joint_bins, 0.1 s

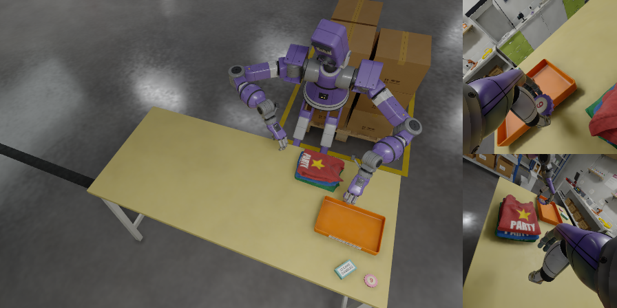R joints 103 67 -80 125 86 -54 -4, 431 -146 157, 0 0 -100, 50 87 0, 59, tips 15 10 125, 21 84 125, 4 84 126, -13 84 122. L joints 77 57 -54 98 55 -60 25, 578 269 89, 0 0 -100, -98 20 0, 52, tips 15 -13 125, 21 -80 126, 4 -80 126, -13 -75 122. Torso joints 420. Base. Camera 1439 72 1432, -53 -27 -80, -39 92 -5

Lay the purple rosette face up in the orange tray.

128 128 128 128 128 128 128 158 128 128 128 128 128 128 128 128 128 128 128 128 131 121 128 120 128 127 125 131 129 128 128 128 128 128 128 128 128 128 128 128 128 128 128 128
